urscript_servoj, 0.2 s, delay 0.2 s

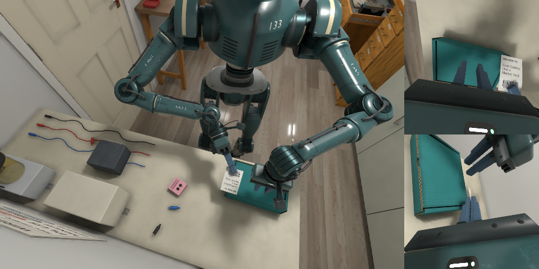R joints 59 37 -95 120 -9 -56 12, 469 -9 135, 78 47 -42, 52 -10 85, 0. L joints 77 24 -84 83 75 -87 47, 522 89 128, 6 -1 -100, -20 -98 0, 24. Torso joints 482. Base. Camera 713 -93 764, -51 -6 -86, -11 99 0
servoj([1.0257, 0.6485, -1.6561, 2.0967, -0.1484, -0.9694, 0.2130]) # right
rq_move(254) # right
servoj([1.3452, 0.4177, -1.4655, 1.4468, 1.3162, -1.5146, 0.8200]) # left
rq_move(200) # left
set_torso([0.482])
set_base([0.000, 0.000, 0.0000])

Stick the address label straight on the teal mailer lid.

servoj([0.9991, 0.3300, -1.6413, 1.9128, -0.1260, -1.1024, 0.1915]) # right
servoj([1.3434, 0.4169, -1.4664, 1.4458, 1.3149, -1.5126, 0.8200]) # left
set_torso([0.483])
